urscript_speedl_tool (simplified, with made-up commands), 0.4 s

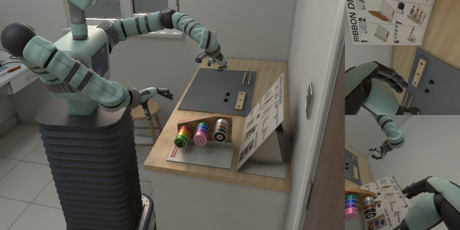R -71 536 969, 40 86 30, 70 -50 51, 81, tips 13 -10 103, 18 89 104, 3 90 105. L 167 581 1410, -23 65 72, -90 -43 10, 36, tips 13 -15 104, 18 -63 105, 4 -64 105. Base. Camera 875, -2 51 86, 100 5 0

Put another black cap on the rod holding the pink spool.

right: speedl(in_tool([0.002, 0.002, 0.000, 0.00, 0.00, 0.00]), a=5)
right: rq_move(0)
right: set_thumb([0.000, 0.000, 0.000])
right: set_index([0.000, 0.000, 0.000])
right: set_middle([0.000, 0.000, 0.000])
left: speedl(in_tool([-0.017, -0.091, 0.154, 0.20, 0.47, -0.21]), a=5)
left: rq_move(84)
left: set_thumb([-0.001, 0.022, -0.001])
left: set_index([0.000, -0.021, 0.000])
left: set_middle([0.000, -0.020, 0.000])
set_base([0.000, 0.000, 0.000])
